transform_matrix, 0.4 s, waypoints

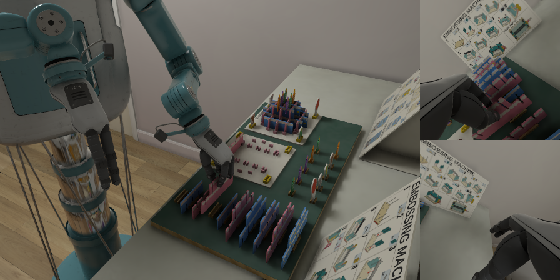R 473 18 329, 0 0 -100, 100 0 0, 96, tips 15 -12 123, 21 106 124, 4 106 125. L 391 287 103, 0 0 -100, -86 -51 0, 0, tips 15 -39 124, 16 -53 125, 6 -44 69. Base. Camera 1008 -53 710, -73 38 -56, 48 88 -3
right matrix: 0.000 1.000 -0.001 0.473 1.000 0.000 0.001 0.018 0.001 -0.001 -1.000 0.329; gripper: 0.096; thumb: 0.015 -0.012 0.123; index: 0.021 0.106 0.124; middle: 0.004 0.106 0.125
left matrix: 0.515 -0.857 0.005 0.391 -0.857 -0.515 0.001 0.287 0.002 -0.005 -1.000 0.103; gripper: 0.000; thumb: 0.015 -0.039 0.124; index: 0.016 -0.053 0.125; middle: 0.006 -0.044 0.069
base: 0.000 0.000 0.000

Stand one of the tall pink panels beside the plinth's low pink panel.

right matrix: 0.000 1.000 0.000 0.473 1.000 0.000 0.000 0.019 0.000 0.000 -1.000 0.329
left matrix: 0.542 -0.840 0.019 0.324 -0.841 -0.542 0.012 0.365 0.000 -0.023 -1.000 0.115; gripper: 0.001; thumb: 0.016 -0.047 0.121; index: 0.018 -0.045 0.122; middle: 0.006 -0.044 0.065
